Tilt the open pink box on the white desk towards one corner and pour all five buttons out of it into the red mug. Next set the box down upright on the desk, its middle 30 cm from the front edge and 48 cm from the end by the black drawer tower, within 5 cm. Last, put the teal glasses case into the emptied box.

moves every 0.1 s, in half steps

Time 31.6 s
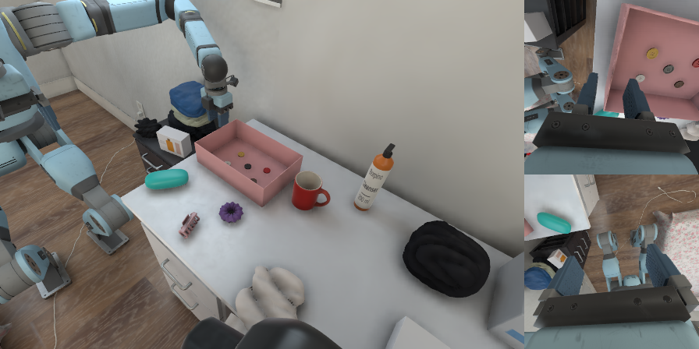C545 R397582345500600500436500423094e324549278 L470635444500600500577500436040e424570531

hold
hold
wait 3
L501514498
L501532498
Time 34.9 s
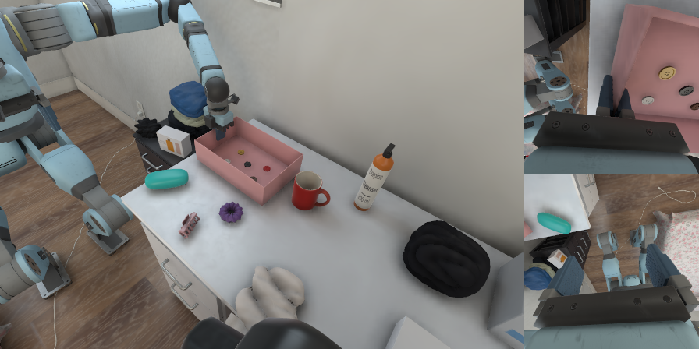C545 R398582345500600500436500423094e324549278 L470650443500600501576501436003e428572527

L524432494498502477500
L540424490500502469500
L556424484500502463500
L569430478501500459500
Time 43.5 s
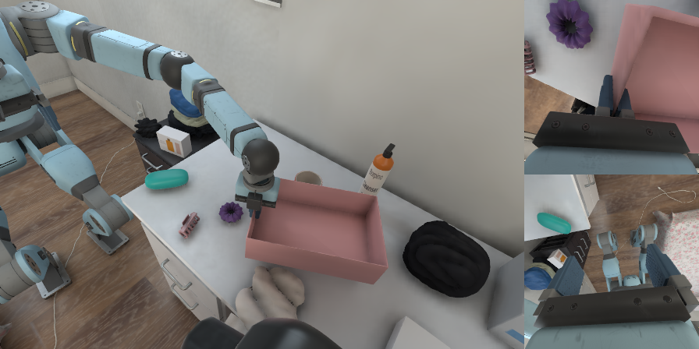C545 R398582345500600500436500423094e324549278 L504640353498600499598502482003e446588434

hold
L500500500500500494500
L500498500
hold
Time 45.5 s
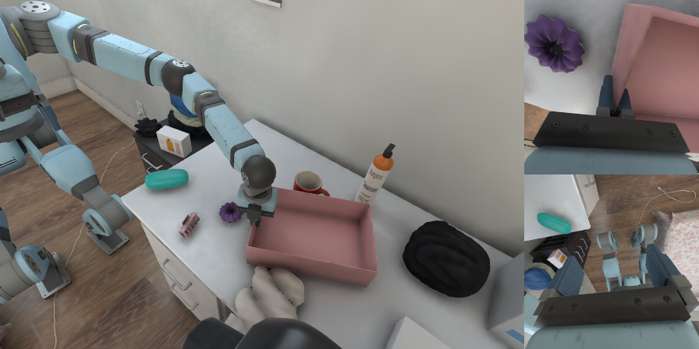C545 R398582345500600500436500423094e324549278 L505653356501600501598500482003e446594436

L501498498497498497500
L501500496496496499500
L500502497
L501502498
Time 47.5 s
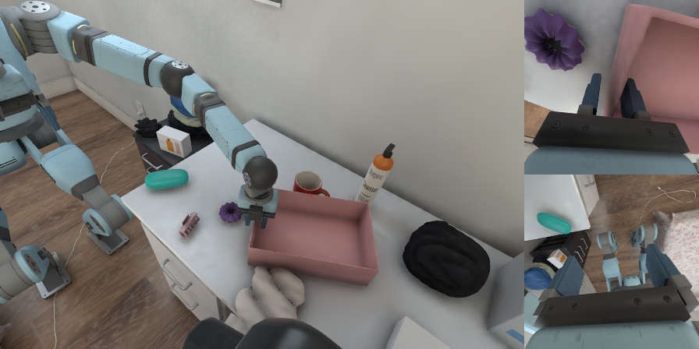C545 R397582345500600500436500423094e324549278 L505654356499600500599501485032e445595435

L500480500
L500460500e506476508
L500442500e508468509
L499430502e508468512
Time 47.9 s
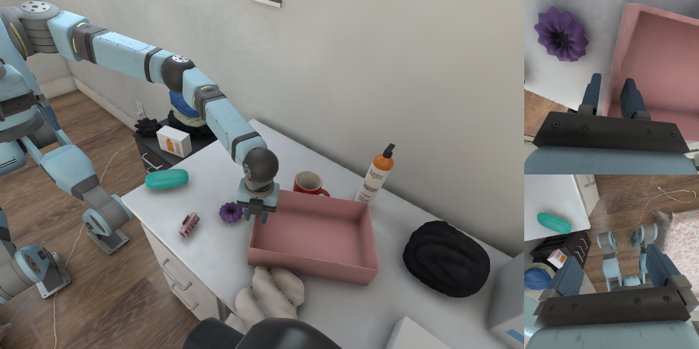C545 R397582345500600500436500423094e324549278 L505646356499600500599501485032e446590436

L490430505500502500500e509468523
L462448520503512497500e513476559
L429468539508524494500e515486587
L408492555513538488500e512494600
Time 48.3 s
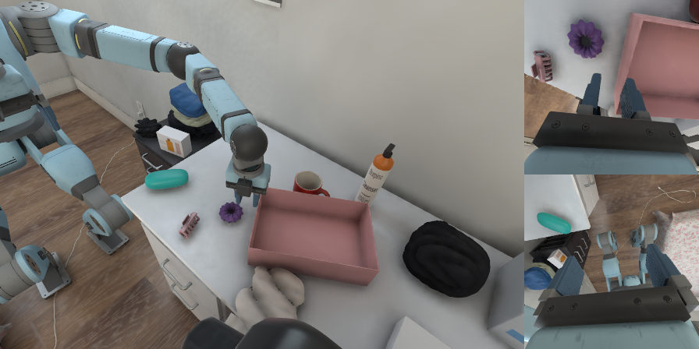C545 R397582345500600500436500423094e324549278 L497634360502600502597499476032e449585448

L395506560517552486531e506494597
L391512562520560486500e502490586
L391512562521562484540e500488571
L391510562521560481540e497490568
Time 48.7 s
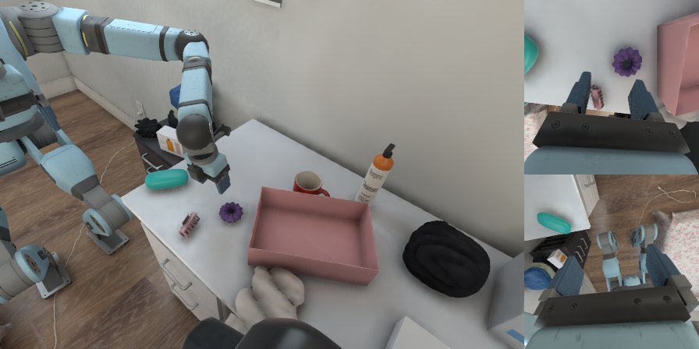C545 R397582345500600500436500423094e324549278 L473636374518598512578493438068e450583467

L393510561520560483522e496488557
L393512561521560484500
L394512559521558484500
L398510555516548487500
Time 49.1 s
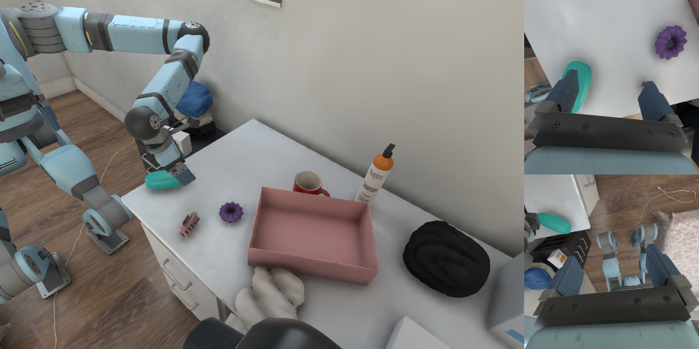C545 R397582345500600500436500423094e324549278 L450638387538592513542496409090e449581479

L409510548512534492500
L433508535507518495500
L459506523504508498500
L481504510
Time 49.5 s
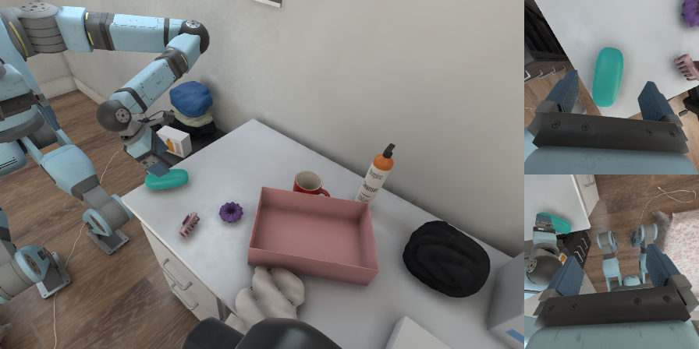C545 R397582345500600500436500423094e324549278 L435639395544589511526499403090e448582483

hold
hold
hold
hold
L500514500
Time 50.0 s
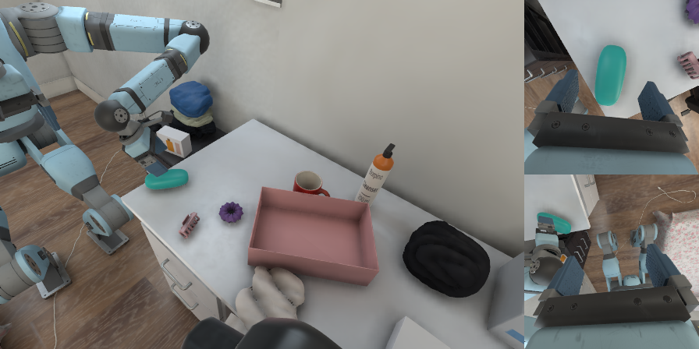C545 R397582345500600500436500423094e324549278 L434639395544589512526500403090e448582483

L500532500e500508494
L500556500e499516489
L500570500
L500564500
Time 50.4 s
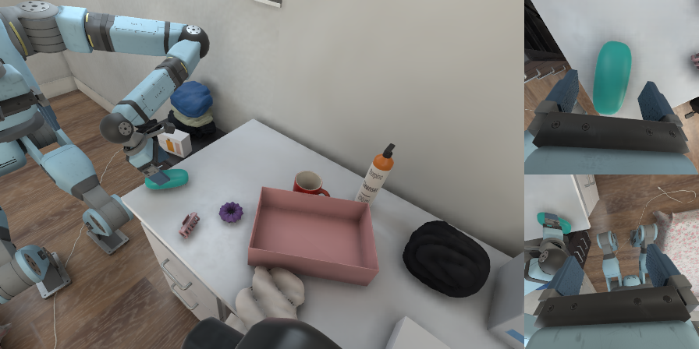C545 R397582345500600500436500423094e324549278 L434650395544589512526500403090e448586481

L502546501
L500528500
L500516500
L500508500
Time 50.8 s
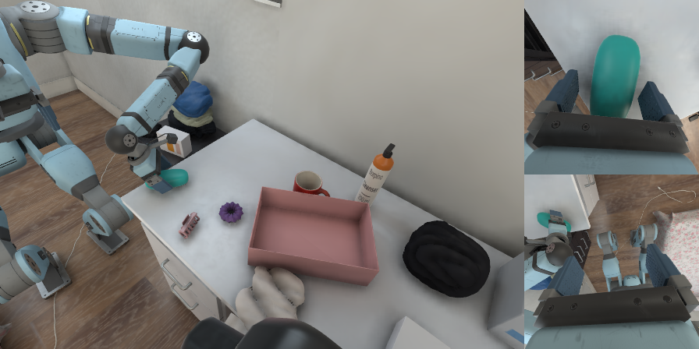C545 R397582345500600500436500423094e324549278 L434657395544589512526500403090e448589480

hold
hold
L500500500500500500460
L500500500500498500460
L500500500500498500460
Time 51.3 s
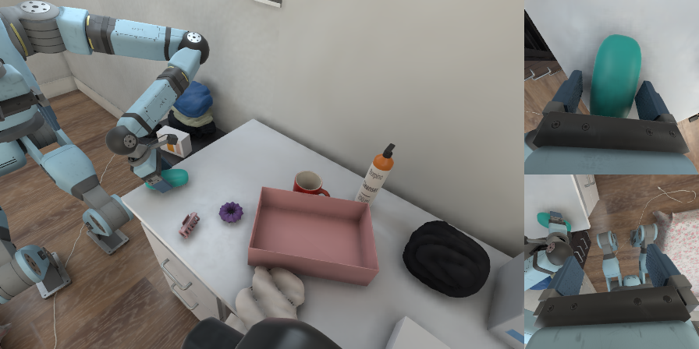C545 R397582345500600500436500423094e324549278 L434658395544589512527500404069e448590480

L500500500500500500460
L500500500500500500460
L500500500500500500490
L500500500500500500490
L500500500500500500490
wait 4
L500492500
L500480500
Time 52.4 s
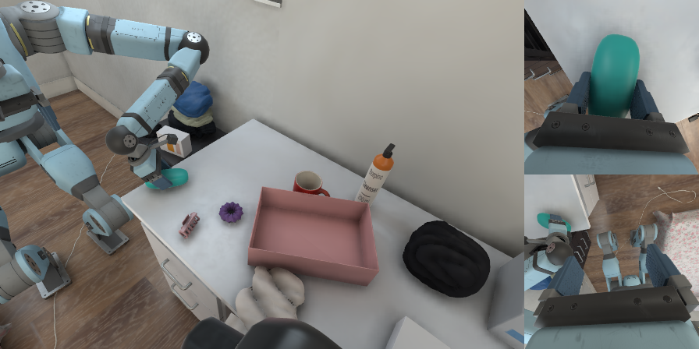C545 R397582345500600500436500423094e324549278 L434658395544589512526500404057e448589480

L501460498
L503440500
L512418495500504500500
L529408488500506500500e502454510
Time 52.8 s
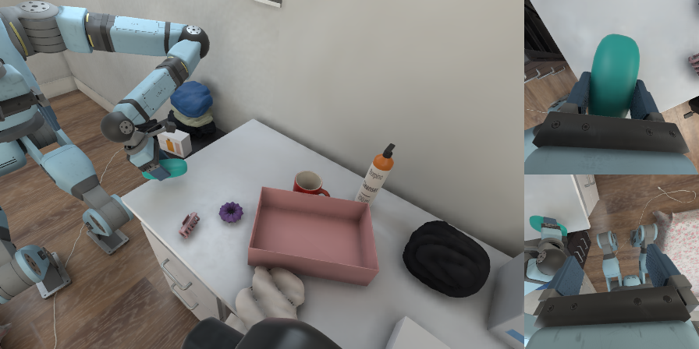C545 R397582345500600500436500423094e324549278 L436645395544589511525500403057e448584482

L553416475500508500500e503454503
L578432464500512500500
L597458457500516500500
L607482452500516500500
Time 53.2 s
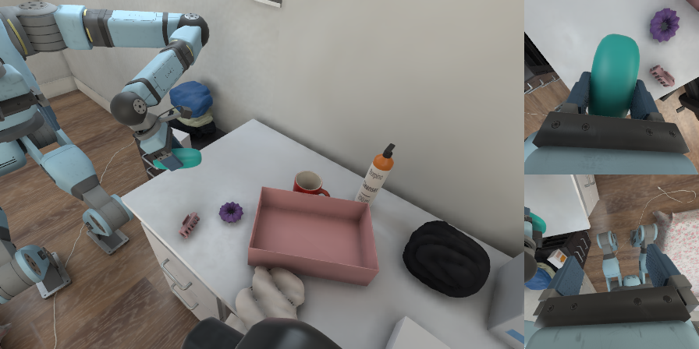C545 R397582345500600500436500423094e324549278 L449631389544589508518500402057e449577482

L610494449500516497500
L610498452500518497500e506492468
Re500506500 L610500452498518499500e506494466
L610500452498518499500e505498460
